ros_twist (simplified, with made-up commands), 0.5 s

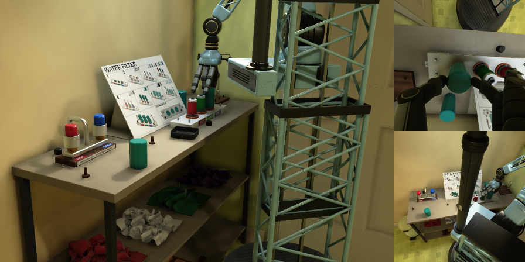R 532 193 983, -3 2 -100, -76 65 4, 51, tips 0 -39 176, 30 108 170, 0 35 178, -30 108 171. Camera -1373 762 1400, 92 -25 -30, -25 -97 3

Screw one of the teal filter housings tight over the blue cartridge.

twist: {linear: {x: -0.001, y: 0.003, z: -0.001}, angular: {x: 0.00, y: 0.01, z: -1.92}}
gripper: {position: 0.036}
thumb: {thumb_x: 0.000, thumb_y: 0.000, thumb_z: 0.000}
index: {index_x: 0.000, index_y: 0.000, index_z: 0.000}
middle: {middle_x: 0.000, middle_y: 0.000, middle_z: 0.000}
ring: {ring_x: 0.000, ring_y: 0.000, ring_z: 0.000}
